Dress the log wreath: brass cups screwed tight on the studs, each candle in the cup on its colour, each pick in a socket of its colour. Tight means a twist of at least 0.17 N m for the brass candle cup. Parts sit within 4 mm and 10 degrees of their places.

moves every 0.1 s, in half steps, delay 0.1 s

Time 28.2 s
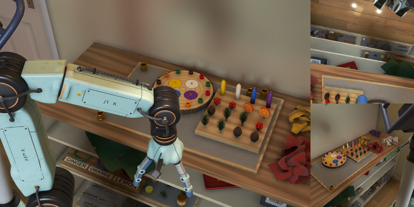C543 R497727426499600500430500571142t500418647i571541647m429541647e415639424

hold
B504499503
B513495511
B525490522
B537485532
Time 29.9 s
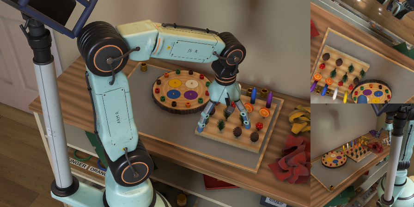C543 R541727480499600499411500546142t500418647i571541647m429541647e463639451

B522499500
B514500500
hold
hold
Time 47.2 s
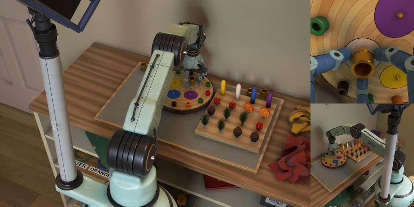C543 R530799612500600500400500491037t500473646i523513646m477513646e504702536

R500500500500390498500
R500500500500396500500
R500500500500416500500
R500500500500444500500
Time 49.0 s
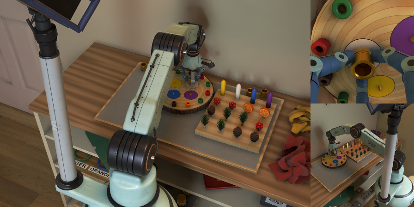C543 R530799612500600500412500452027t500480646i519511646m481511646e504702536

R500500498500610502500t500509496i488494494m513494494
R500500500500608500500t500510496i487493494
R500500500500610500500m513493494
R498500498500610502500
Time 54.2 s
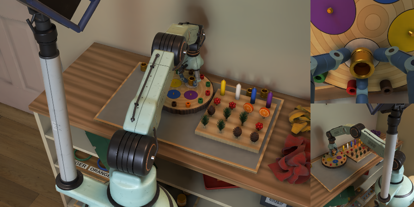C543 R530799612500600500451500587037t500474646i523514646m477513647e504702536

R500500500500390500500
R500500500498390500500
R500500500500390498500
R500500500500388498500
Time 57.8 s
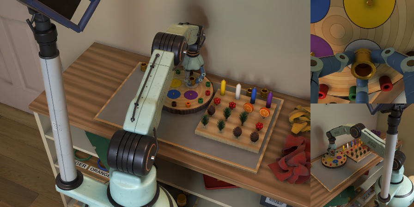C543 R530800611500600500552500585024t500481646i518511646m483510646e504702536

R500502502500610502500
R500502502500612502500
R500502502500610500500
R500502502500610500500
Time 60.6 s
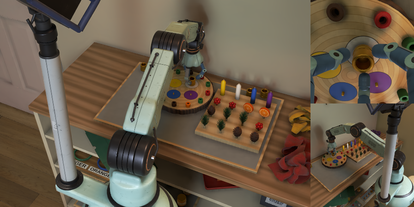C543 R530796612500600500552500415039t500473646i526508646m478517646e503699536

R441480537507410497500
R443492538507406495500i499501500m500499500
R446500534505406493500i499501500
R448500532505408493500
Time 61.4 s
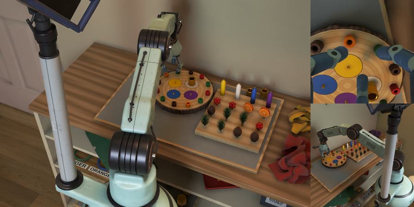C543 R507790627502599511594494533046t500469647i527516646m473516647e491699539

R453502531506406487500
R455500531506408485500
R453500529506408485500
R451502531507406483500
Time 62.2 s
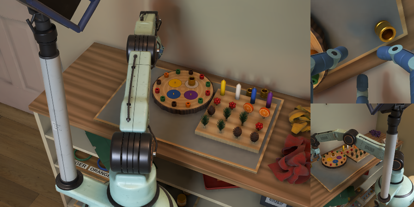C543 R486790641502598522480479596046t500469647i527516646m473516647e480707543

R455526529506438487500
R473530516503466492500
R489522508503484496500
hold
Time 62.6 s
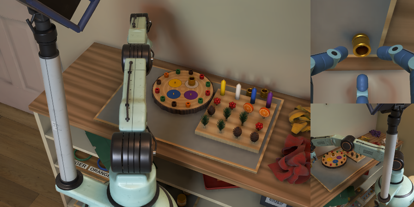C543 R476795647500597526436480575046t500469647i527516646m473516647e475718546

hold
hold
R504516503
R505534505
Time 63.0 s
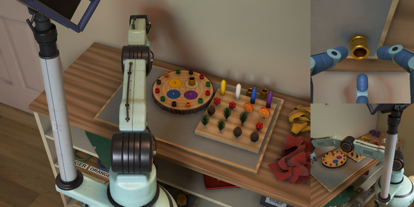C543 R475796648500596526434480573046t500469647i527516646m473516647e475719546

R505540505
R504534503
R500522500
hold
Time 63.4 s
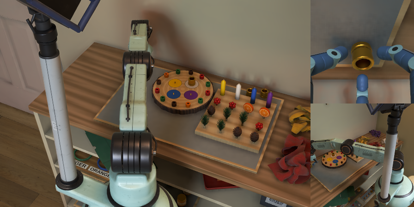C543 R476804649500596526435480573046t500469647i527516646m473516647e475726547

R500502500
hold
Rt500506500i496498500m505497500
hold
Rt500506500i496498500m505497500
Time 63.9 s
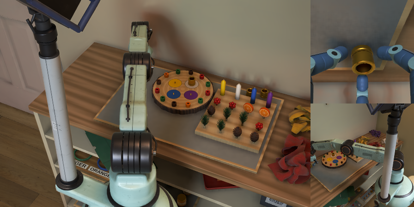C543 R476805649500596526435480573044t500471647i526515647m474515647e475727547

Rt500506500i496497500m505497500
Rt500506500i496497500m505497500
Rt500506500i496497500m505497500
Rt500501499i498499500m501499499
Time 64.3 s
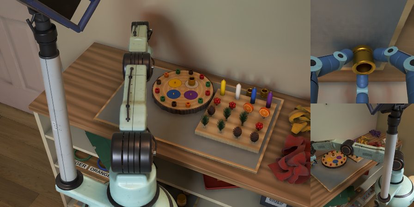C543 R476805649500596526435480573030t500478647i521512647m480512647e475727547

Rt500505498i494497498m506496497
Rt500509495i488493494m512493493
Rt500513494i484491492m516491492
hold
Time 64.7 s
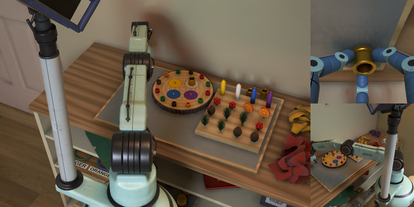C543 R476805649500596526435480573027t500480647i520512647m481511646e475727547

hold
Rm514491493
hold
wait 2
R500496498
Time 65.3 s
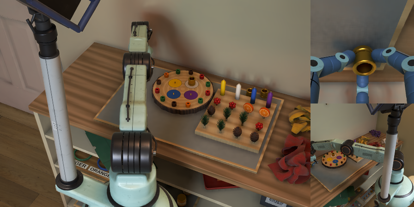C543 R476805649500596526435480573026t500481646i520511646m482511646e475727547

R505482495498494498500
R514466488496484497500
R533458471493460495500
R550458451487434492500
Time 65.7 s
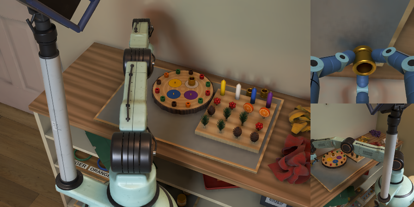C543 R478800646499597524427483566026t500481646i520511646m482511646e476722546

R557464444485416492500
R559470445486406496500
R559476449490404500500
R559478449491404503500
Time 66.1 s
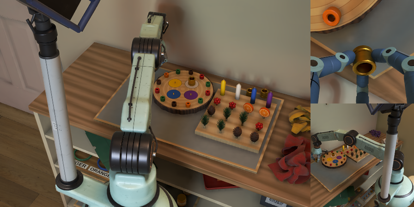C543 R489793636493599514402490519026t500481646i520511646m482511646e485710543

R559480447495404505500
R559482445498404510500
R564494439500408512500
R564506439502416514500
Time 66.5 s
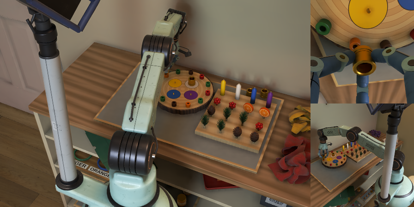C543 R503789622481598499419484443026t500481646i520511646m482511646e494706541

R547520457504440513500
R524532479503468507500
R507524493500486502500m513491494
hold
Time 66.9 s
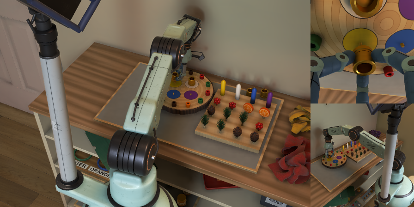C543 R512793614475597493448480417026t500481646i520511646m482511646e502707539

hold
hold
R502504502
R504510503
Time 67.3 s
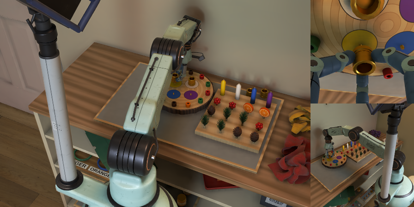C543 R512794614475596492448480417026t500481646i520511646m482511646e502709539

R504512503
R502512502
R500514500
R500512500
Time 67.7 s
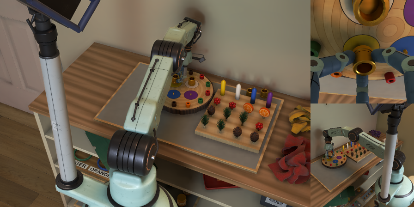C543 R512797614475596492448480417026t500481646i520511646m482511646e502711540

hold
R502502500
hold
Rm515491492
Rt500508497i489493495m512494495
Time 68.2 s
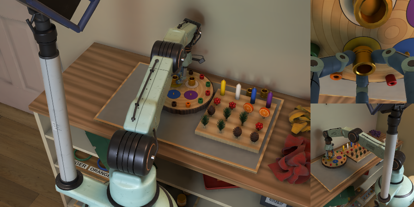C543 R512798614475596492448480417026t500481646i519512646m481511647e502712540

Rt500503499i496498498m504498498
Rt500499500i501500500m499500500
Rt500497500i503501500m497501500
Rt500495500i504502500m496502500
hold
Ri501501500
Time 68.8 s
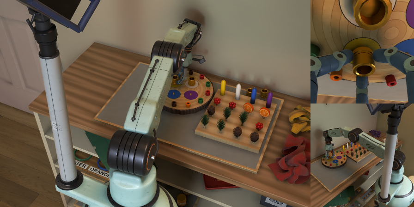C543 R512798614475596492448480417034t500477646i522513646m477513647e502712540

Rt500498500
R498500500502498498500t500498500i500499500m500500499
R498500500506494491500t500498500
R496498497507488483500
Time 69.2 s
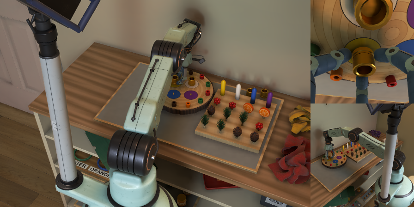C543 R512798614476597493449482416037t500474646i523514646m476513647e502711540

R494500497507484479500i501500500
R494500499510484477500
R494500499510484477500
R496500497507484479500
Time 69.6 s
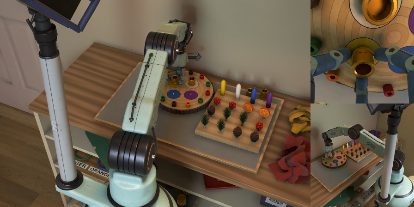C543 R512798614492600498457495410038t500473646i523513646m476513646e498702538

R496500497
R498500500501496496500
hold
R500500500
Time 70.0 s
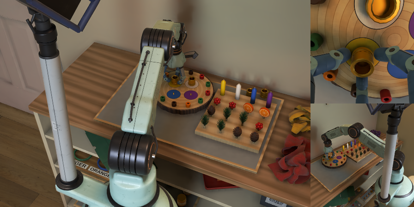C543 R512798614500600500463500407038t500473646i524513646m476513646e494697537

R500500500500502500500t500504500i497498500m504498500
hold
R500500500500506500500t500504500
R500500498500516500500t500504500i497498500m504498500
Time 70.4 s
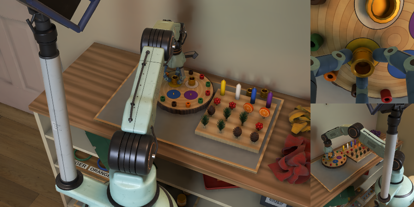C543 R512798614500600500462500408032t500477646i521512646m479512646e494697538

R500500500500528500500t500504500i497498500m504498500
R500500500500538500500t500499500i497498500m500501500
R500500500500550500500t500502499i498500499m502498499
R500500500500576502500t500506498i493497497m507495497
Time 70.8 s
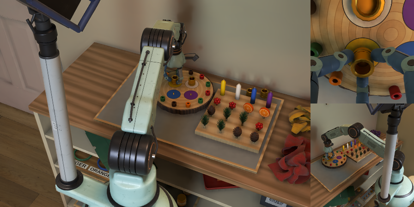C543 R512798614500600500441500419029t500478647i520510647m480512647e494697537

R500500500500598502500t500510496i489494494m512493494
R500500500500608500500t500511496i487493494m513492494
R500500500500610500500
R500500500500608502500
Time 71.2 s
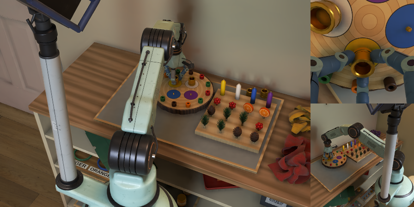C543 R512798614501600500402501480025t500480646i519510646m482511646e494697537

R500500500500608502500
R500500500500610502500
R500500500500610500500
R500500500500610500500
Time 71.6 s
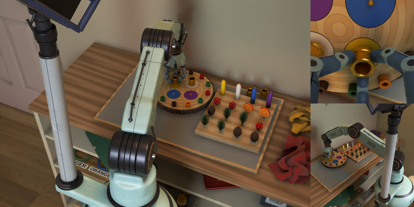C543 R512798614500600500413500550025t500480646i519510646m482511646e494697537

R500500500500612502500
R500500500500610502500
R500500502500612502500
R500500502500610500500
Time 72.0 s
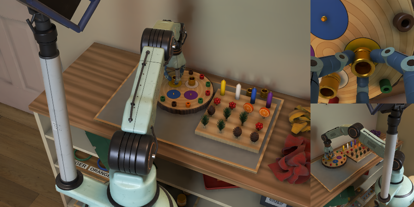C543 R512798614500600500489500599025t500480646i519510646m482511646e494697538

R500500500502612500500
R500500500502610500500
R500500502500610502500
R500500502500610502500
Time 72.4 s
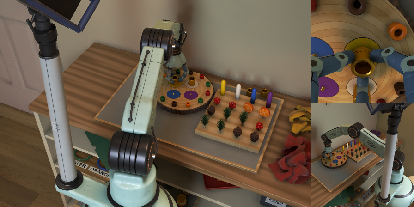C543 R511798614500600500567500574025t500480646i519510646m482511646e494697537

R502500500500610500500
R502500500500612500500
R500500500500610500500
R500500500502608500500
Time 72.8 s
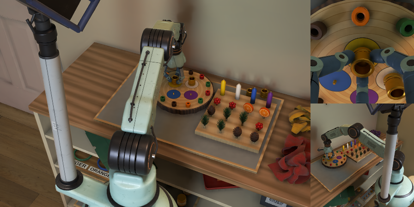C543 R511798614500600500600500500025t500480646i519510646m482511646e494698538

R502500500502608500500
R502500500500610502500
R502500500500610502500
R500500500500612500500
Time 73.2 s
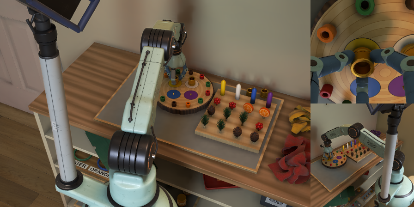C543 R511798614500600500567500426025t500480646i518510646m482511646e494697538

R500500500500606500500
R500500500500586500500
R500500500500560500500
R500500500500530500500
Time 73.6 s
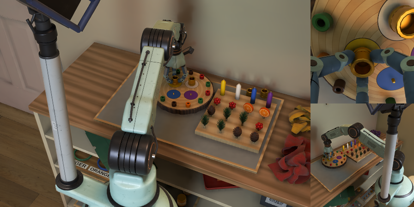C543 R512798614500600500508500400025t500480646i518510646m482511646e494697537

hold
Rt500510495i488494495m513494494
hold
Rt500508496i491496496m510495495
Rt500502499i497498499m503498499
R500500500500494500500t500499500i501500500m499500500
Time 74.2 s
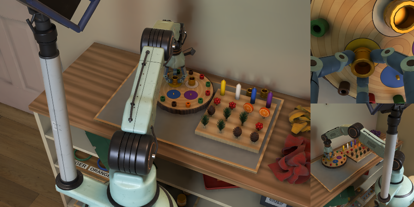C543 R512798614500600500495500400026t500480646i519510646m482511646e494697538

R500500500500480500500t500497500i503501500m497501500
R500500500500468500500t500496500i504502500m496502500
R500500500500460500500
R500500500500450500500t500497500i501501500
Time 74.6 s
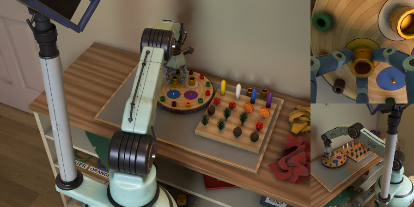C543 R512798614500600500512500401033t500476646i522512646m479512646e494697537

R500500500500426500500i500501500
R500500500500404498500i500501500
R500500500500392498500
R500500500500388500500
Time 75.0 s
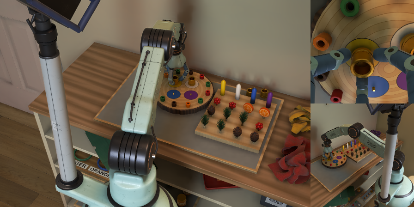C543 R512798614500600500567500425036t500474646i523513646m477513646e494697538

R500500500500388500500
R502500500500390498500
R500500500500392498500
R500500500500390500500
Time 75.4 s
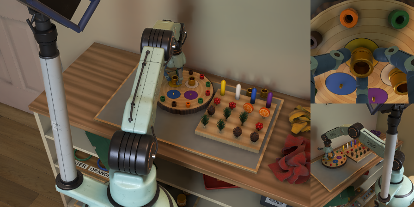C543 R512798614500600500600500500036t500474646i523513646m477513646e494697538

R500500500500390500500
R500500500500390498500
R500500500500390498500
R500500500500390500500
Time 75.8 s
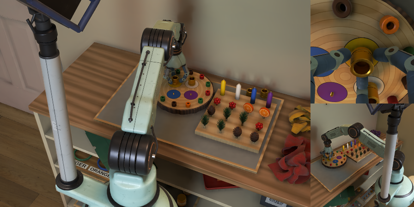C543 R512798614500600500567499574036t500474646i523513646m477513646e494697537

R500500500498390500500
R500500500500390498500
R500500500500390498500
R500500500500390498500
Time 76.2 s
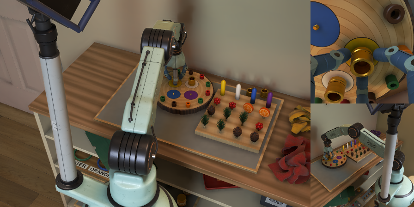C543 R512798614500600500489500599036t500474646i523513646m477513646e494697538

R500500500500392500500
R500500500500392500500
R500500500500390498500
R500500500500390498500
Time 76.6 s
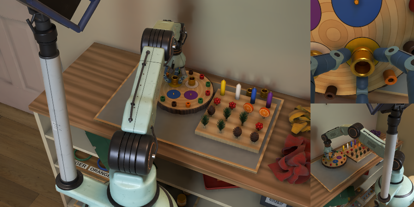C543 R512798614500600500419500559036t500474646i523513646m477513646e495697538

R500500500500390498500
R500500500500390498500
R500500500500390498500
R500500500500390500500
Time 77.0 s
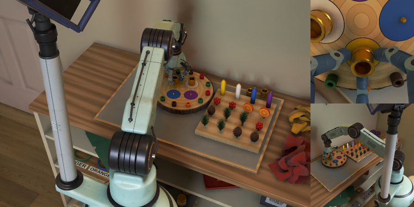C543 R512798614500600500401500490036t500474646i523513646m477513646e494697537

R500500500498390500500
R500500500500394498500
R500500500500416498500
R500500500500442500500
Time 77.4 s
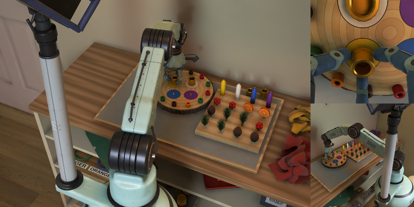C543 R512798614500600500446500416036t500474646i523513646m477513646e494698538

R500500500500472500500
R500500500500492500500
hold
hold
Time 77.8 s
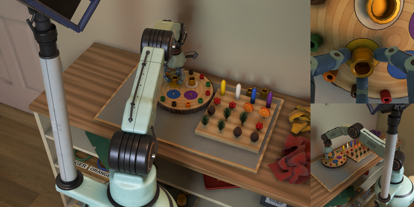C543 R512798614500600500463500407036t500474646i523513646m477513646e494698538

R500500500500502500500t500504500i496498500m504498500
R500500500500506500500
R500500500500516500500t500504500m504498500
R500500500500526500500t500504500i496498500m504498500
R500500500500538500500t500504500i496498500m500499500
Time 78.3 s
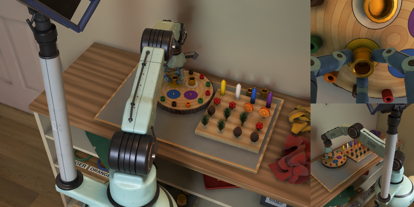C543 R512798614500600500457500410029t500478646i520511646m480512647e494698538

R500500500500552500500t500501500i498499499m502498499
R500500500500576500500t500505497i493496496m508495496
R500502500500598500500t500508496i488494494m513492494
R500500500500606502500t500509496i487493494m513492494
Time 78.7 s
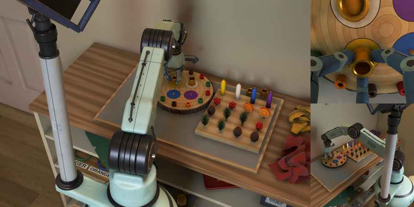C543 R512798614500600500424500435027t500479646i519511646m481511647e494698538

R500500500500608502500t500509496i487493494m513492493
R500500500500610500500
R498500500500610500500i487494494m512492494
R498500500500610500500
